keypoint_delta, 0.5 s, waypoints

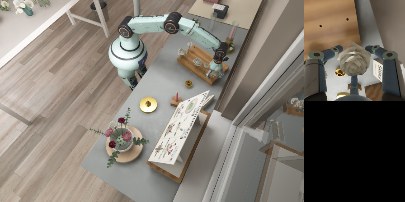R 383 1136 862, 0 100 0, 3 0 -100, 63, tips 0 -41 146, 34 19 146, -34 19 146. Base. Camera 1236, -6 87 50, 100 7 0

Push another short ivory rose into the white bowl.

R500514500500500486500500514t500509500i494496501m507497501
